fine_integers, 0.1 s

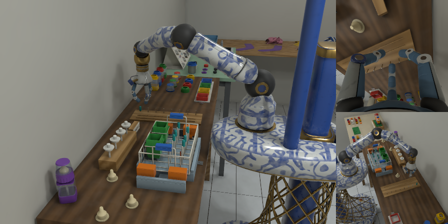R 591 -181 111, -1 1 -100, 64 -77 -1, 36, tips 0 -26 147, 22 13 146, -23 13 147. Base. Camera 121 1182 686, 23 -88 -41, -97 -24 -1
59068,-18054,11087,-29404,-10706,64,3603,0,-2580,14670,2234,1323,14642,-2269,1326,14673,0,0,0

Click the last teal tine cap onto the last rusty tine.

62235,-23028,9357,-29889,-9428,-53,3605,0,-2540,14615,2214,1339,14647,-2275,1338,14668,-3,-13,-2
